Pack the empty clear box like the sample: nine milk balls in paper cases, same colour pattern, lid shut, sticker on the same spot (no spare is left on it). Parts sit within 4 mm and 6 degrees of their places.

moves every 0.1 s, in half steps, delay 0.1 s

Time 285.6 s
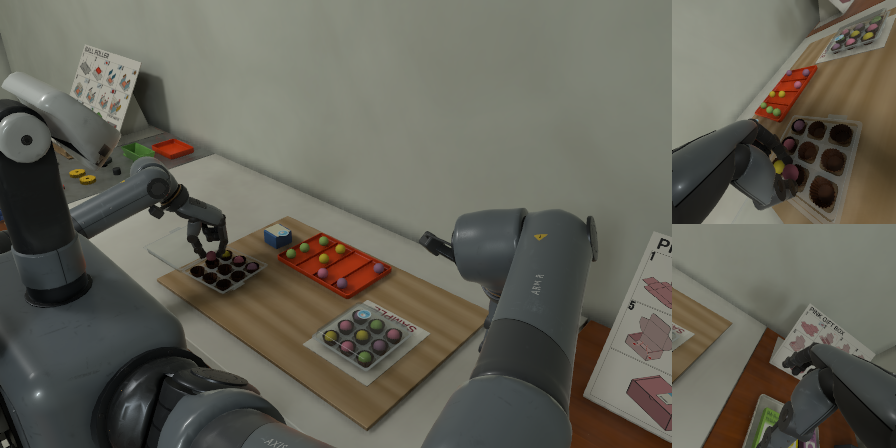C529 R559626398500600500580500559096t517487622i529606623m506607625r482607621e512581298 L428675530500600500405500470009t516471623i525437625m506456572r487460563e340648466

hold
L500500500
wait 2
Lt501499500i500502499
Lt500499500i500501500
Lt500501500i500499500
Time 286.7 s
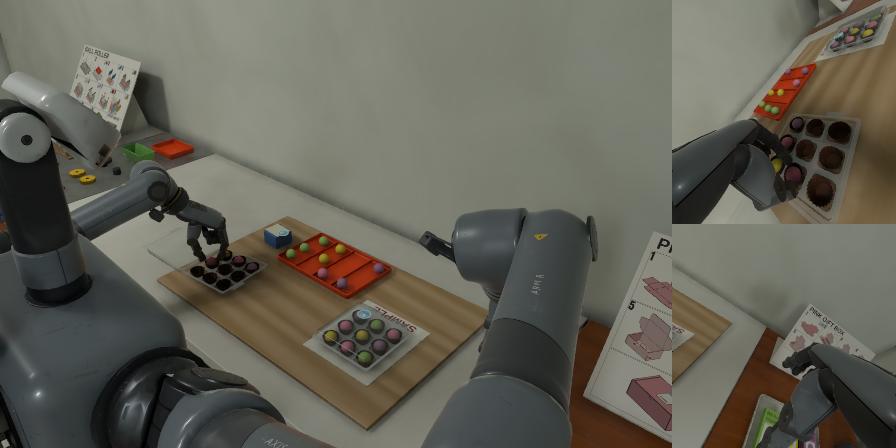C529 R559626398500600500580500559096t517487622i529606623m506607625r482607621e512581298 L428675530500600500405500470013t516474624i525434625m506456572r487460563e340648466

hold
Li500498500m500500503r500500502
Lr500500502
L503490500
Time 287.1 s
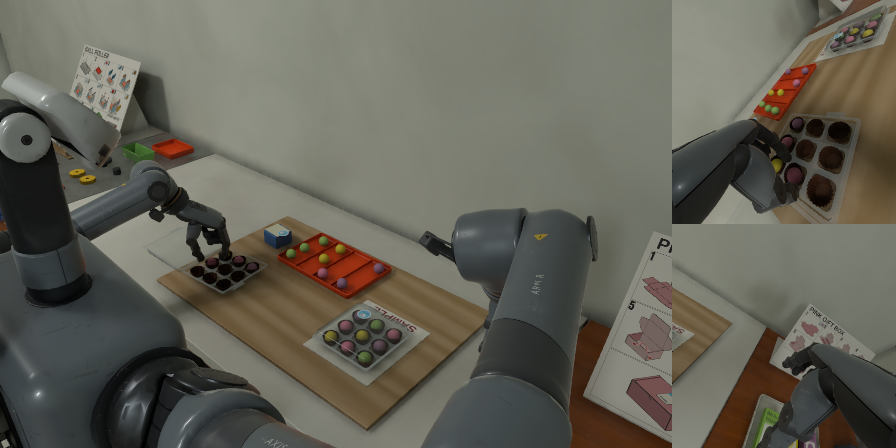C529 R559626398500600500580500559096t517487622i529606623m506607625r482607621e512581298 L428675530500600500405500470017t516476624i526430625m506456574r487460565e340648466

L507476501
L524462502
L548456503501500499500
L572464505501500496500
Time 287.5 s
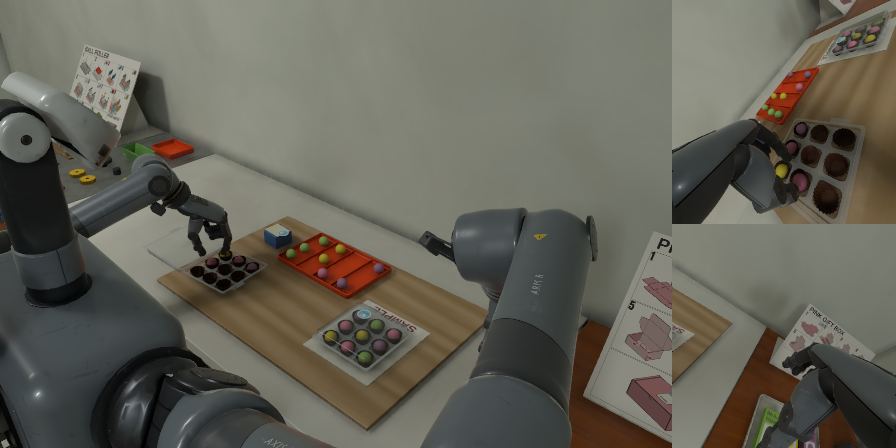C529 R559626398500600500580500559096t517487622i529606623m506607625r482607621e512581298 L432669530500600500405500470017t516476624i526430625m506456575r487460567e343646471

L593482506500500494500
L605494509501500493500
L607500509501500493500
L607502506501500493500
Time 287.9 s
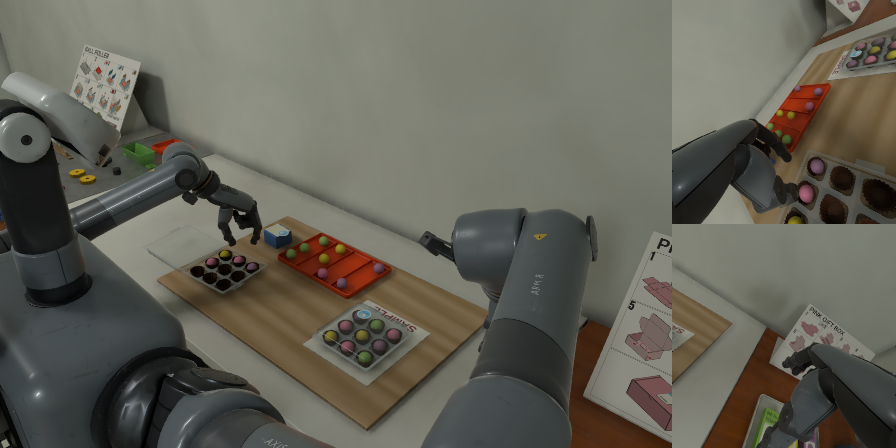C529 R559626398500600500580500559096t517487622i529606623m506607625r482607621e512581298 L452665532504600501405504470017t516476624i526430625m506456575r487460567e357646481

L609500505503500492500
L610504506503500492500
L607512506501500493500
L593520503501500493500
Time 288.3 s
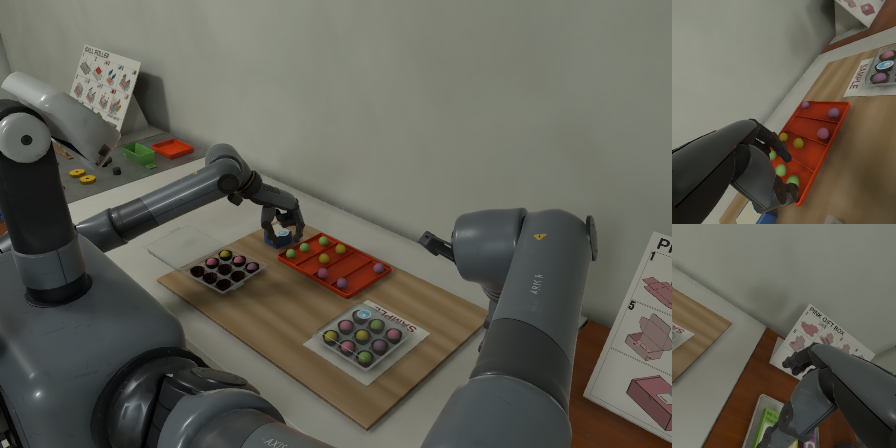C529 R559626398500600500580500559096t517487622i529606623m506607625r482607621e512581298 L476666533508600501405508470017t516476624i526430625m506456575r487460567e375648488

L569524502501500493500
L541522502501500493500
L521514502
L508508500
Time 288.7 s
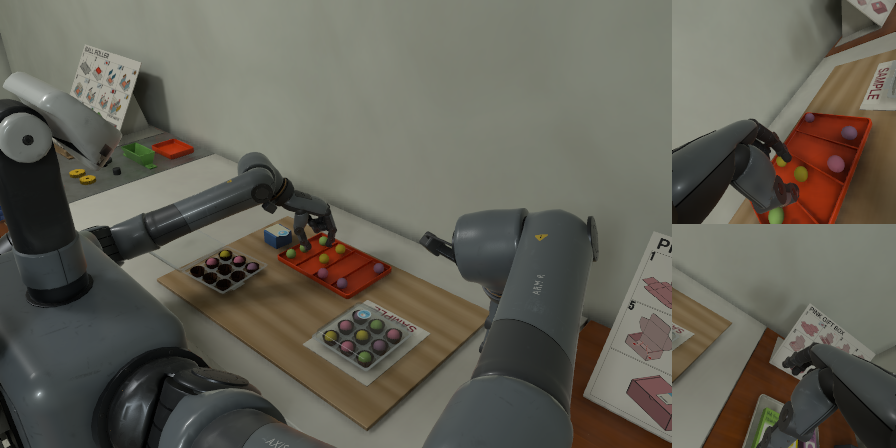C529 R559626398500600500580500559096t517487622i529606623m506607625r482607621e512581298 L490670534513599502405512470017t516476624i526430625m506456575r487460567e383650488

hold
hold
hold
hold
hold
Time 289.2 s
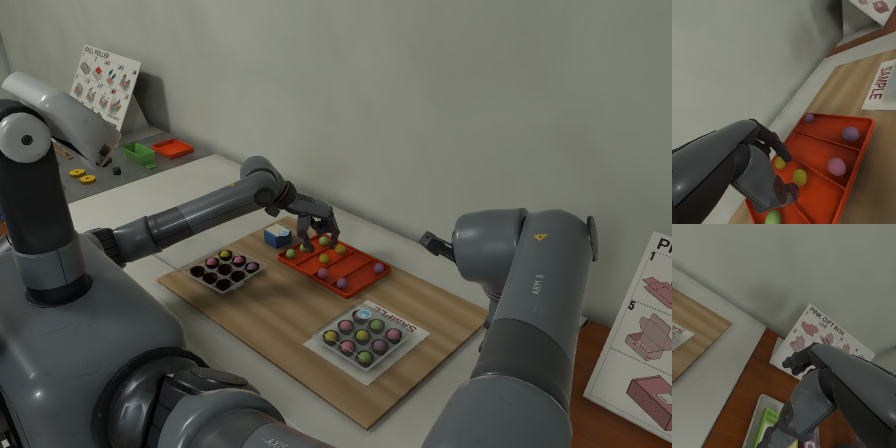C529 R559626398500600500580500559096t517487622i529606623m506607625r482607621e512581298 L490671534513599502406513470017t516476624i526430625m506456575r487460567e383650488

L504516499t501499500i500502500
L506532497
L504532499t500499500
L503524500
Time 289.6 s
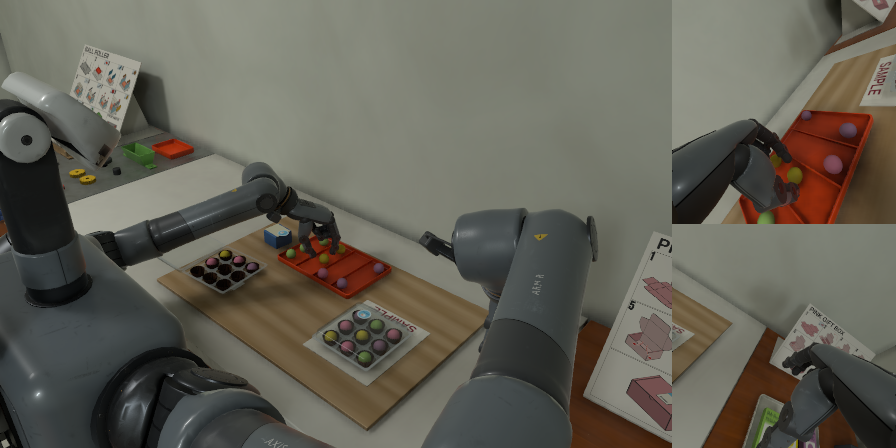C529 R559626398500600500580500559096t517487622i529606623m506607625r482607621e512581298 L491676534513599502406513470015t517476624i525432625m506456575r487460567e384652487

hold
hold
L500500500
hold
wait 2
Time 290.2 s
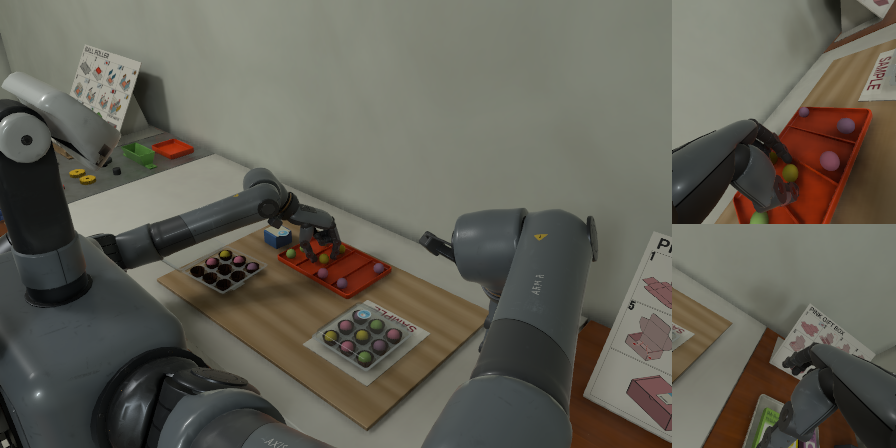C529 R559626398500600500580500559096t517487622i529606623m506607625r482607621e512581298 L491678534513599502406513470015t517475624i525432625m506456575r487460567e384653487

Lt500495500i499507500
hold
Lt500495500i499507499
Lt500499500
Lt501498499i500505498m500500499r500500499
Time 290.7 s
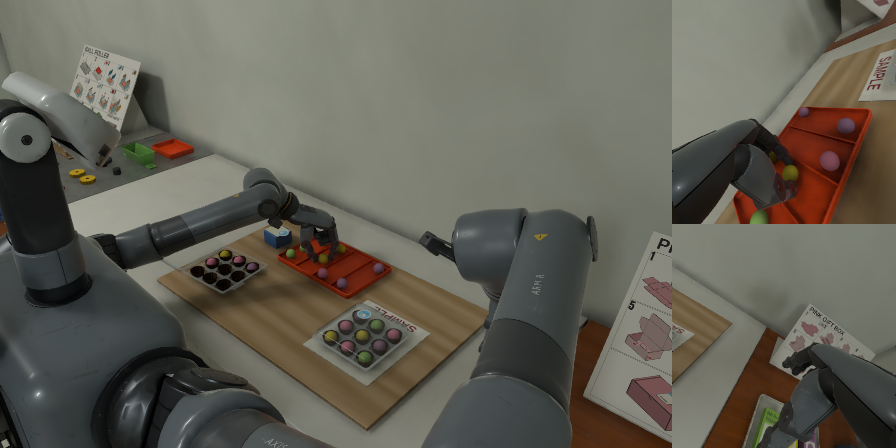C529 R559626398500600500580500559096t517487622i529606623m506607625r482607621e512581298 L491678534513599502406513470009t516472624i525438625m506456575r487460567e384653487

Lt501497499i500504499m500500498r500500498
L497490500m500500497r500500497
L494476500
L486460497
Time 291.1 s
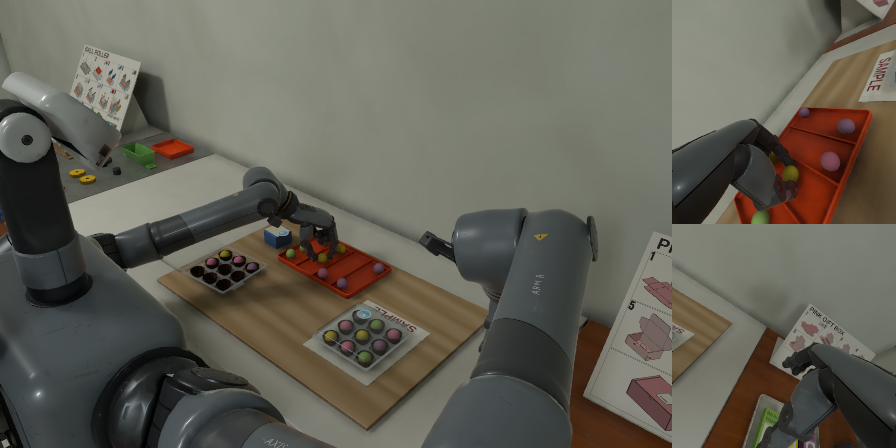C529 R559626398500600500580500559096t517487622i529606623m506607625r482607621e512581298 L490674534513599502406513470009t517473624i525439625m506456572r487460564e383652487

L469446494
L445452490499500504500
L421468485499500507500
L407486483499502507500
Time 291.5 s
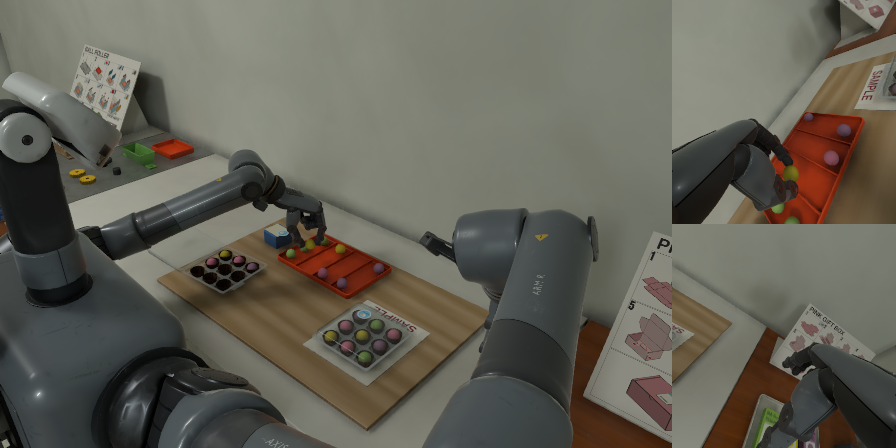C529 R559626398500600500580500559096t517487622i529606623m506607625r482607621e512581298 L479666532511599502405511470009t517473624i525439625m506456572r487460564e374648487

L401496483499502507500e420496473
L400500481497500506500
L401500480497500506500
L401504483499500507500
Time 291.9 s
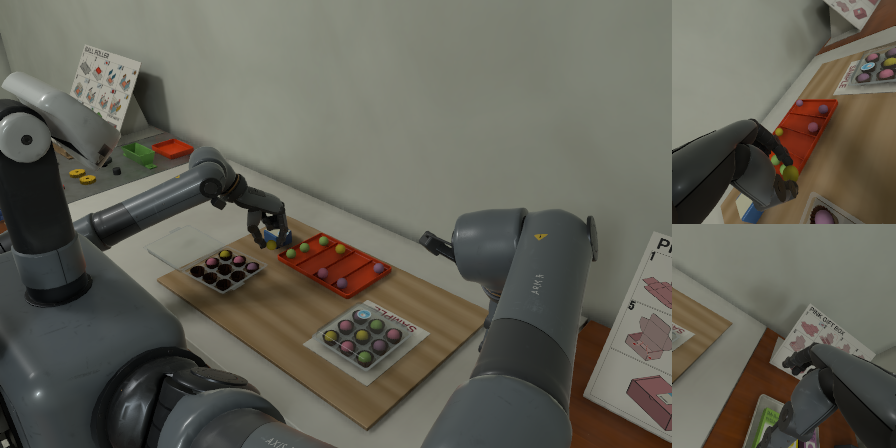C529 R559626398500600500580500559096t517487622i529606623m506607625r482607621e512581298 L458665527507600501405507470009t517473624i525439625m506456572r487460564e356647480

L401510483497500508500
L414514484497500508500
L435518488499500507500
L459518493
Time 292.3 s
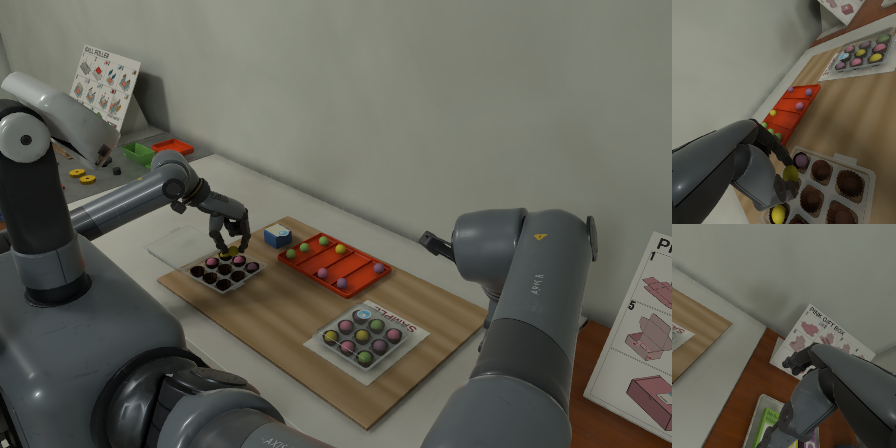C529 R559626398500600500580500559096t517487622i529606623m506607625r482607621e512581298 L439668524502600501405502470009t517473624i525439625m506456572r487460564e343646471

L479510496499500504500
L490504499
hold
hold
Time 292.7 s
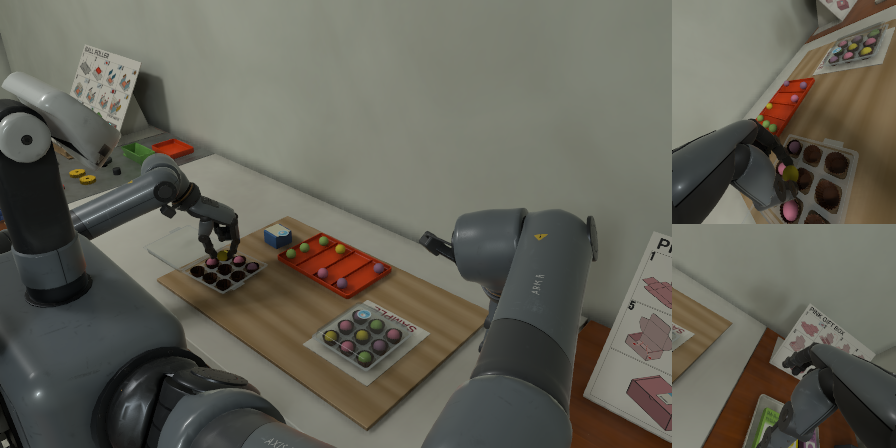C529 R559626398500600500580500559096t517487622i529606623m506607625r482607621e512581298 L436670524500600500405500470009t517473624i525439625m506456572r487460564e342646469

hold
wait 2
L501516499
L503528497
L501528499
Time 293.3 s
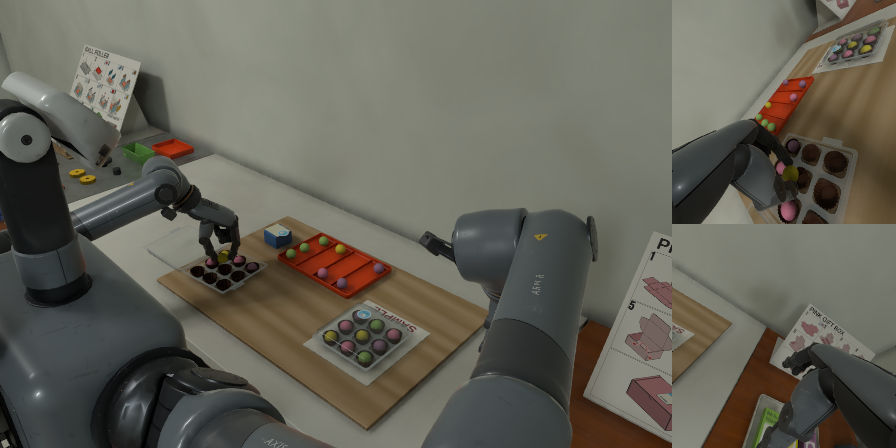C529 R559626398500600500580500559096t517487622i529606623m506607625r482607621e512581298 L437673523500600500405500470009t517473624i525439625m506456572r487460564e342647468

L501518499
L500508500
L500502500
hold
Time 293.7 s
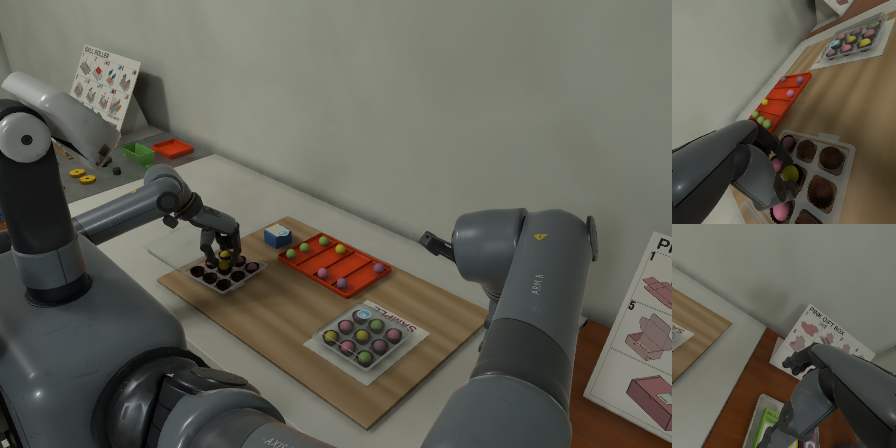C529 R559626398500600500580500559096t517487622i529606623m506607625r482607621e512581298 L437675523500600500405500470009t517473624i525439625m506456572r487460564e342648468

hold
Lt500498500i500501500
Lt500501500i500501500
Li500499500
Lt500502500i500498500
Lt500502500i500497500
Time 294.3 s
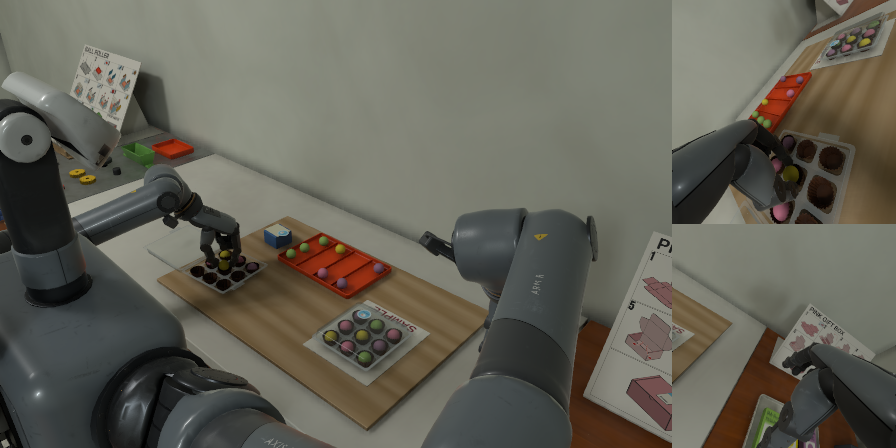C529 R559626398500600500580500559096t517487622i529606623m506607625r482607621e512581298 L437675523500600500405500470011t516474624i525438625m506456572r487460564e342648468

Lt500503500i500496500
Lt500503500i500494500m500500502r500500501
Lt500501500r500500502
Lm500500502
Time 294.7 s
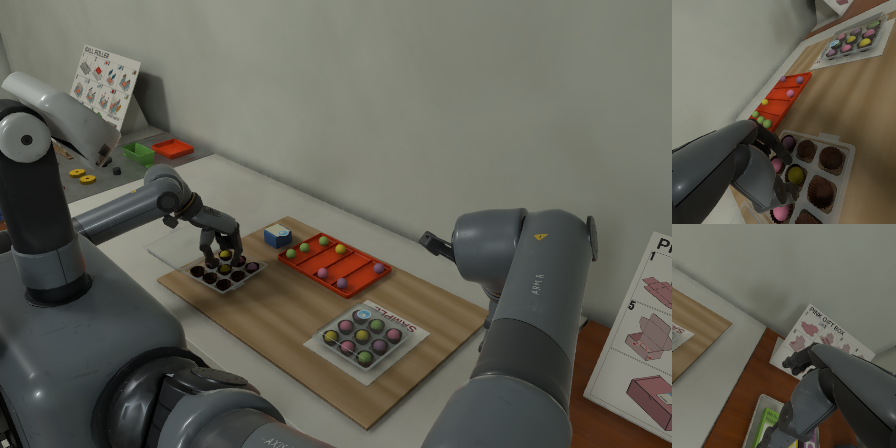C529 R559626398500600500580500559096t517487622i529606623m506607625r482607621e512581298 L437675523500600500405500470016t516477624i525432625m506456573r487460564e342648468

Lm500500502r500500502
hold
hold
L503492500
L507476504
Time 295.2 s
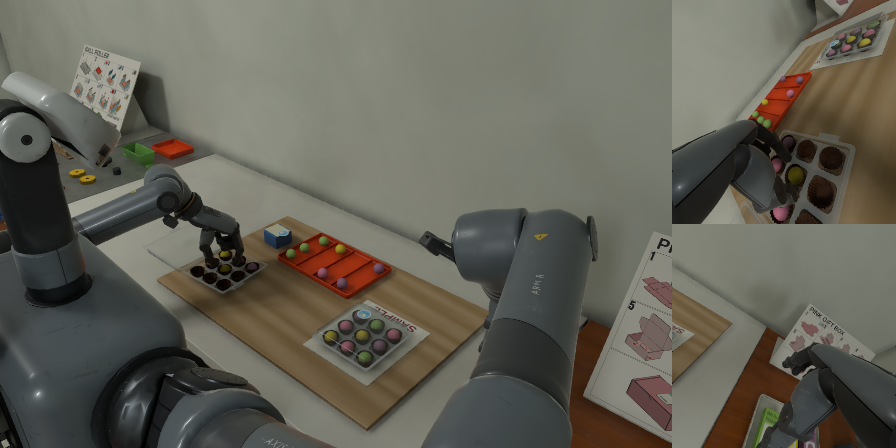C529 R559626398500600500580500559096t517487622i529606623m506607625r482607621e512581298 L437675523500600500405500470017t516477624i526430626m506456575r487460566e342648468

L521462513501502499500
L539456523500506497500
L562464534499510496500
L579482546500514494500
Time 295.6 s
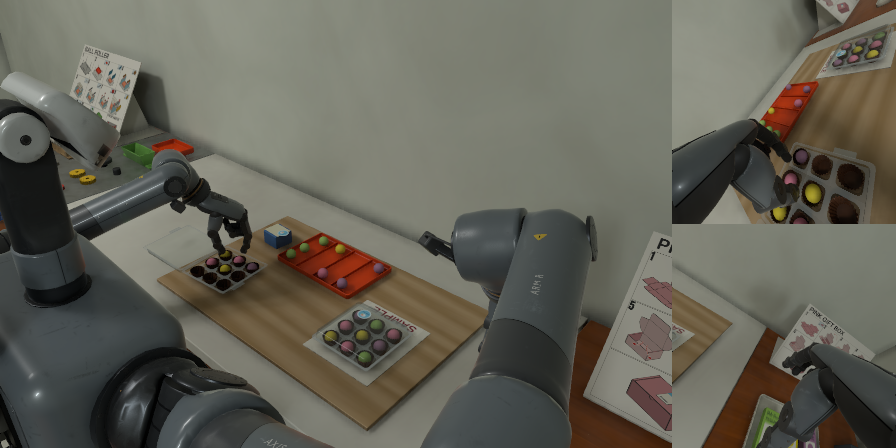C529 R559626398500600500580500559096t517487622i529606623m506607625r482607621e512581298 L445666528502600500403502474017t516477624i526430626m506456575r487460566e349645477

L590494551500516494500
L594500553500516492500
L594500553500516492500
L593502551500516492500
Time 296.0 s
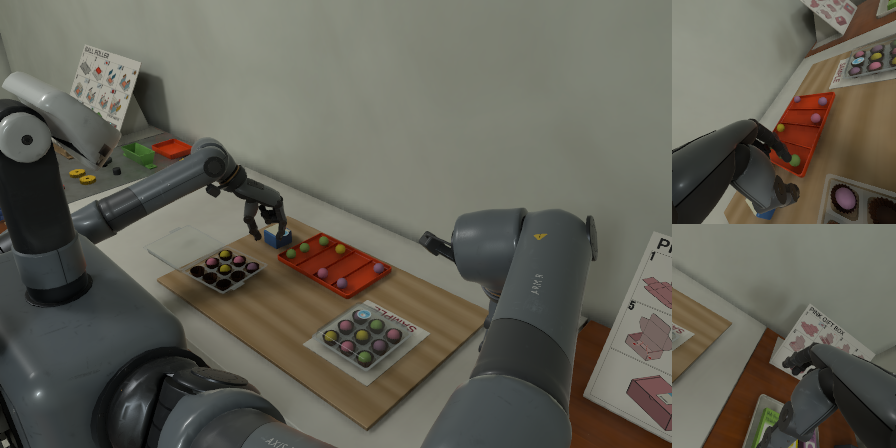C529 R559626398500600500580500559096t517487622i529606623m506607625r482607621e512581298 L465665539506600498401506486017t516477624i526430626m506456575r487460566e369644488

L593506551501518493500
L593512551501516493500
L582518546501516493500
L561524533501514493500
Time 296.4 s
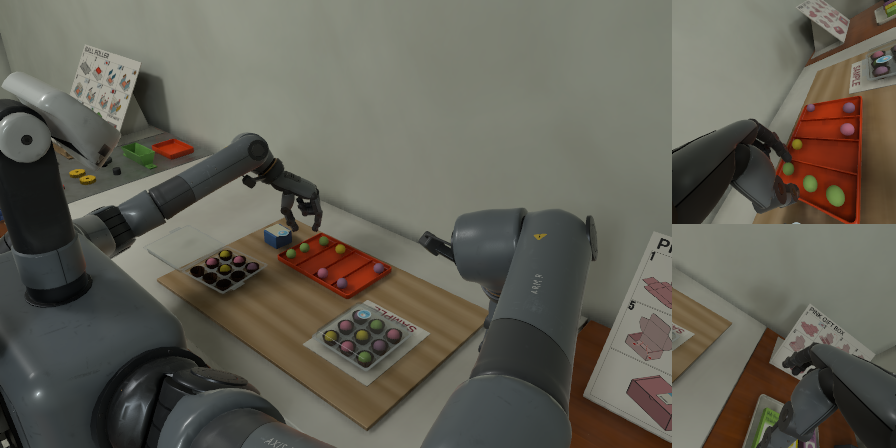C529 R559627398500600500580500559096t517487622i529606623m506607625r482607621e512581298 L487668551511599497401511500017t516477624i526430626m506456575r487460566e393640494

L537522520501510493500
L518514510501506496500
L507508504
hold
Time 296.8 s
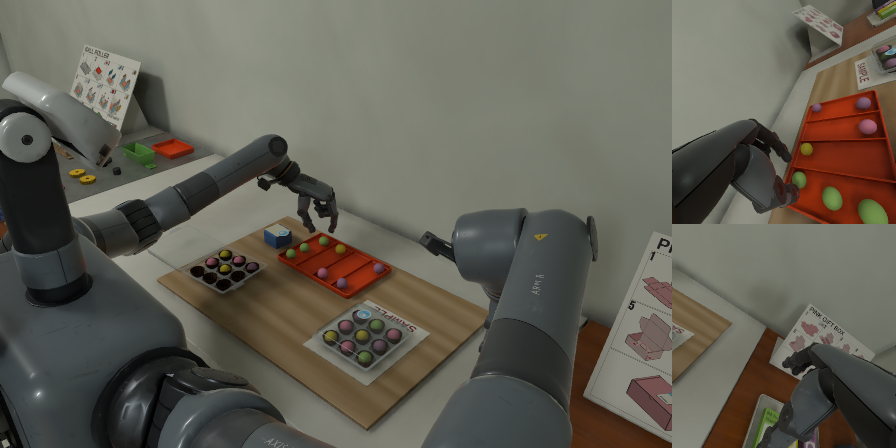C529 R559626398500600500580500559096t517487622i529606623m506607625r482607621e512581298 L490670553513599497401514504017t516477624i526430626m506456575r487460566e401638494

hold
hold
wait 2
L500518500t501498500i500502500
L503536500
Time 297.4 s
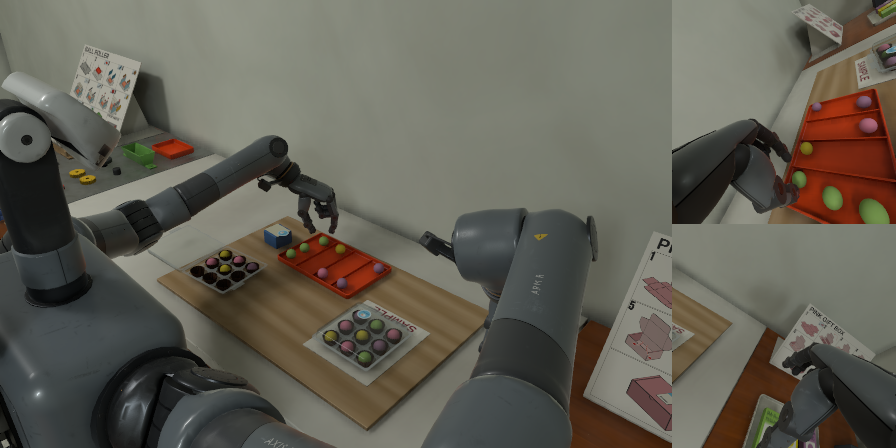C529 R559626398500600500580500559096t517487622i529606623m506607625r482607621e512581298 L490672553514599497401514504017t516477624i526431626m506456575r487460566e401639494

L503536500
L503522500
L500510500
hold
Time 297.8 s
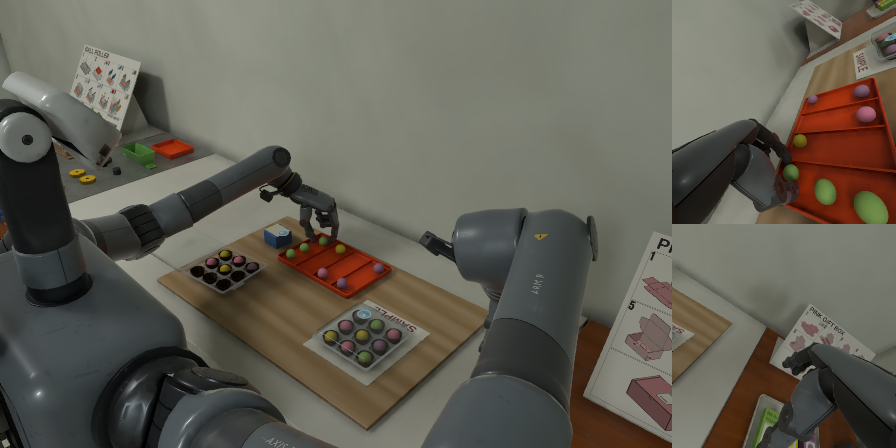C529 R559626398500600500580500559096t517487622i529606623m506607625r482607621e512581298 L491678554513599497401514504014t517475624i525432625m506456575r487460566e402641493

L500500500
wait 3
Lt499495500i499507500
hold
Lt500495500i499508499
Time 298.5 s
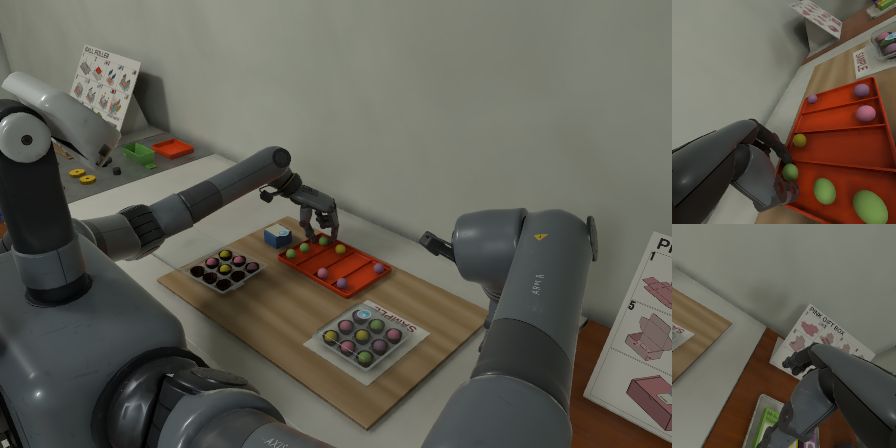C529 R559626398500600500580500559096t517487622i529606623m506607625r482607621e512581298 L491678554514599497401514504011t517473624i525435626m506456575r487460566e402641493

Lt501499500i500504499
L500500500t501497499i500505498m500500498r500500499
Lm500500497r500500498
L499492499
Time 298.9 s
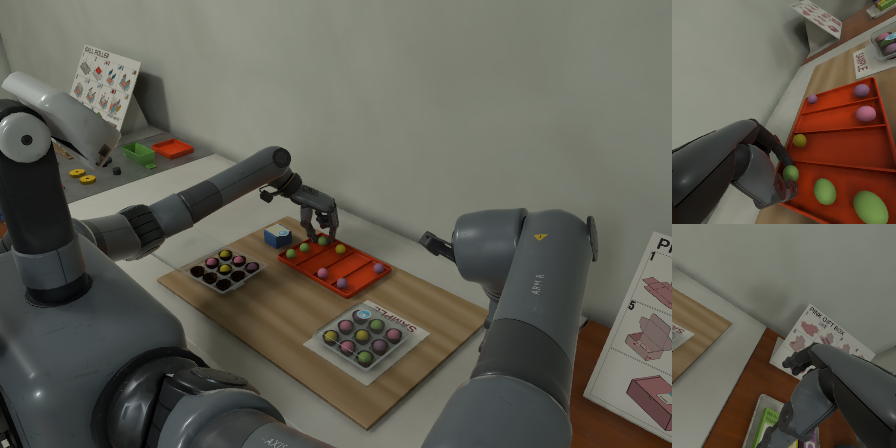C529 R559626398500600500580500559096t517487622i529606623m506607625r482607621e512581298 L491678554514599497401514504009t516473624i525439625m506456574r487460566e402641493

L496476496i500503499m500500498r500500498
L486458489
L472444480500496503500
L454450464500490503500
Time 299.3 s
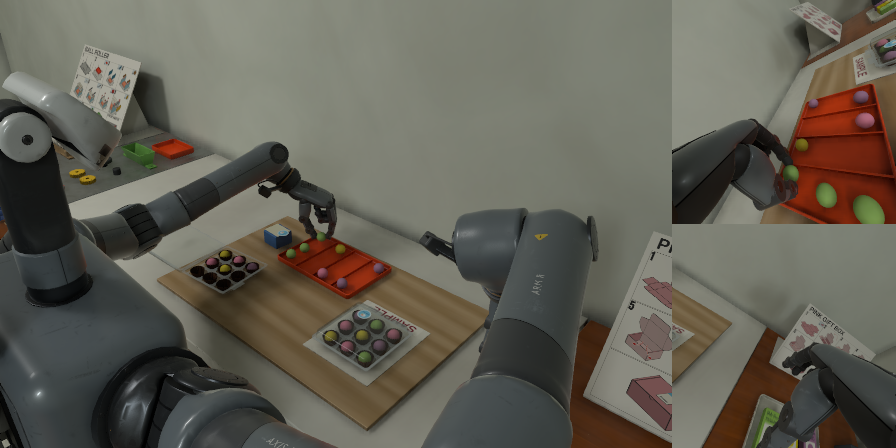C529 R559627398500600500580500559096t517487622i529606623m506607625r482607621e512581298 L489671552513599497401513503009t516473624i525438625m506456572r487460564e396640493

L432470449500486506500
L421488437500484506500
L417496433499484507500
L417498433499484507500
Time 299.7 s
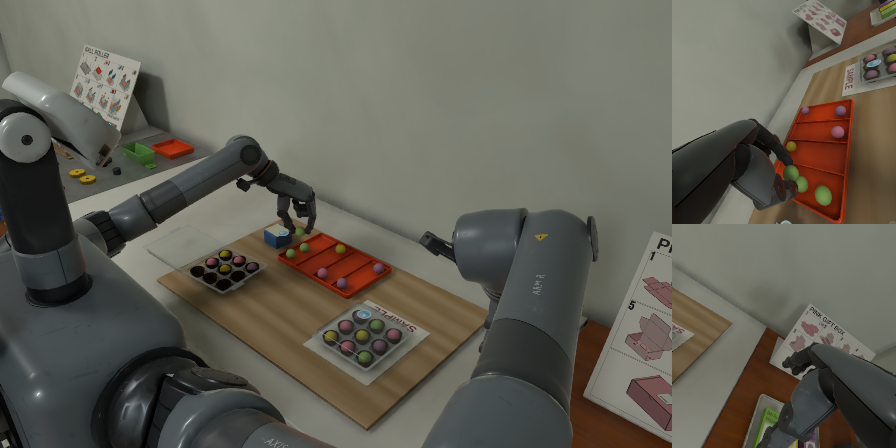C529 R559626398500600500580500559096t517487622i529606623m506607625r482607621e512581298 L474665540510600499401510493009t516473624i525438625m506456571r487460564e373645489

L418500435499484507500
L418504435499484507500
L417508436499484507500
L427512443499484507500
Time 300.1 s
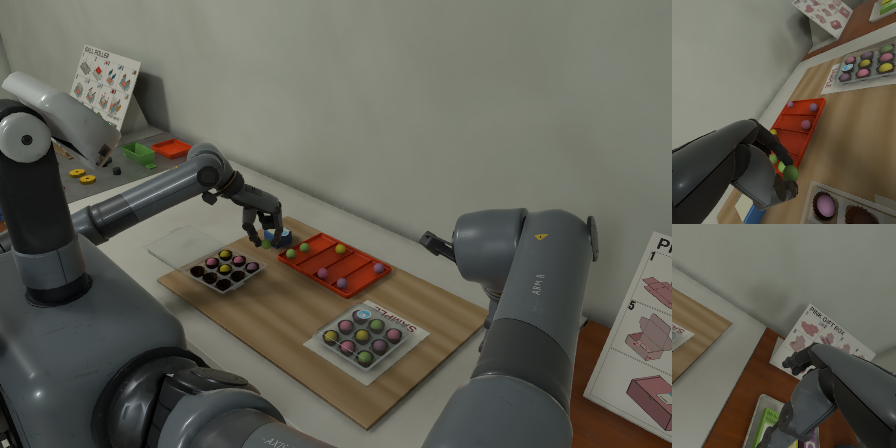C529 R559626398500600500580500559096t517487622i529606623m506607625r482607621e512581298 L456666526505600500402505480009t516473624i525438625m506456571r487460564e352645479

L445516456499486507500
L466516474500490506500
L483512489499494504500
L493506496
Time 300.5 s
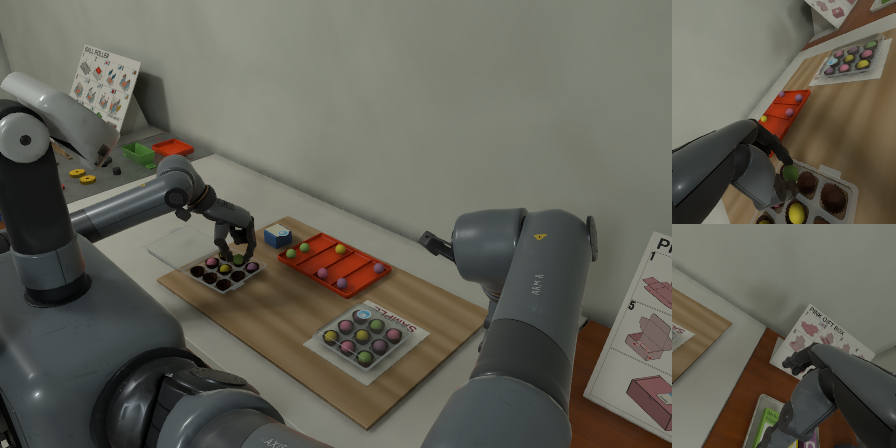C529 R559626398500600500580500559096t517487622i529606623m506607625r482607621e512581298 L445669517501600500404501471009t516473624i525438625m506456571r487460564e344645472

L496502499499498501500
hold
L500500500
hold
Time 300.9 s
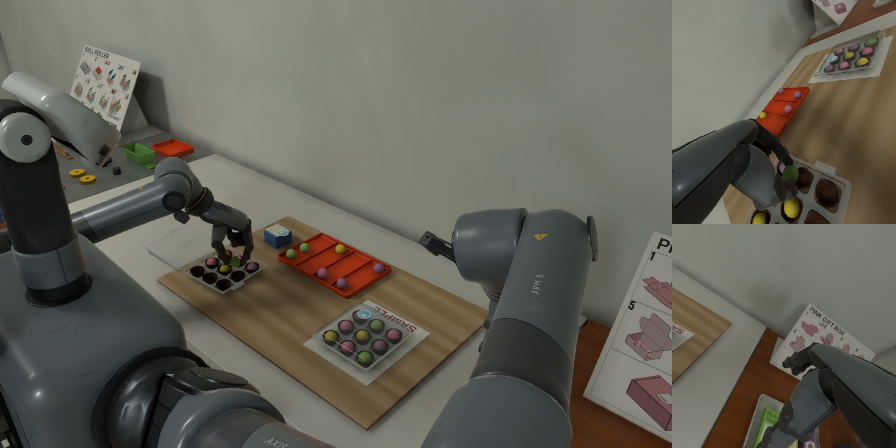C529 R559626398500600500580500559096t517487622i529606623m506607625r482607621e512581298 L445669517500600500405500470009t516473624i525438625m506456571r487460564e344645472

hold
hold
L503516500
L506528500
L503526500
